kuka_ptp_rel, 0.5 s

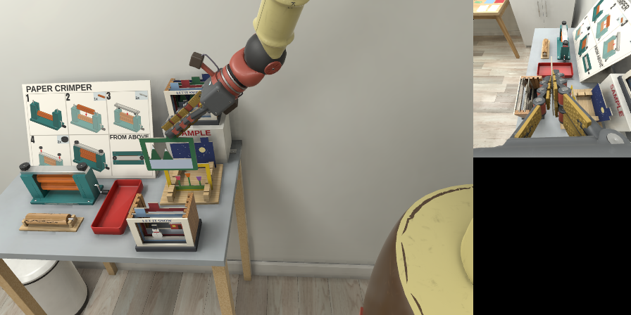R joints 43 17 47 88 101 40 35, 625 -320 275, 77 14 -62, 19 -98 1, 2. Torso joints 389. Base. Camera 281 300 719, 24 -75 -62, -97 -24 -8

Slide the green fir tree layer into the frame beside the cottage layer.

PTP_REL {A1 -5.29, A2 -4.14, A3 8.25, A4 1.89, A5 14.56, A6 1.96, A7 -11.44}
GRIP(0.0)
